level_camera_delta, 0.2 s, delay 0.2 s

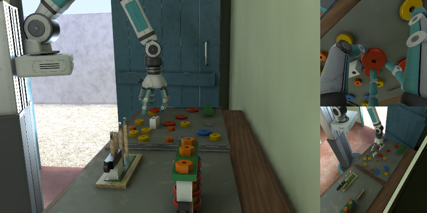R -29 286 1263, 0 100 0, 99 0 -13, 52, tips 0 -33 146, 99 -32 140, 20 28 146, -20 28 146, -97 -31 141. Base. Camera 358, -1 22 98, 100 3 0

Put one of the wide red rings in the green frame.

R484474407500500500486t500507497i497501502m496494498r503495498l506502503 B500500500
